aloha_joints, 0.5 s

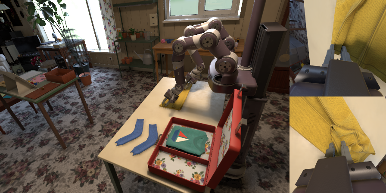R joints -12 37 54 115 0 -56 -43, 333 -132 38, 49 10 -87, 73 -59 34, 22. L joints -9 39 53 95 0 -42 -87, 444 131 28, 56 -8 -82, -82 7 -57, 22. Torso joints 738. Base. Camera 127 1117 770, 37 -76 -54, -92 -37 -11
[-0.151, 0.679, 0.919, 1.663, 0.002, -0.727, -1.518, 0.23, -0.204, 0.641, 0.946, 2.006, -0.003, -0.973, -0.753, 0.23, 0.738, 0.000, 0.000, 0.000]

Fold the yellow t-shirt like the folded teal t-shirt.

[-0.148, 0.601, 0.925, 1.749, -0.009, -0.701, -1.519, 0.23, -0.227, 0.570, 0.941, 2.092, -0.002, -0.955, -0.757, 0.23, 0.738, 0.000, 0.000, 0.000]
